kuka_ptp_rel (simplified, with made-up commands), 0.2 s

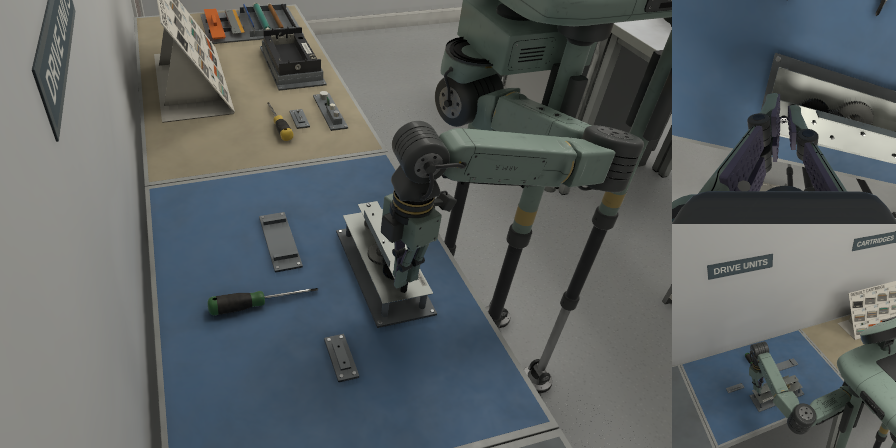R joints -107 98 75 108 78 102 161, 508 364 103, 0 0 -100, 28 -96 0, 8. Torso joints 590. Base. Camera 831 999 814, -23 -72 -66, -96 28 2

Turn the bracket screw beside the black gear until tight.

PTP_REL {A1 0.01, A2 0.01, A3 0.05, A4 -0.04, A5 0.14, A6 -0.09, A7 -0.09}
GRIP(23.1)
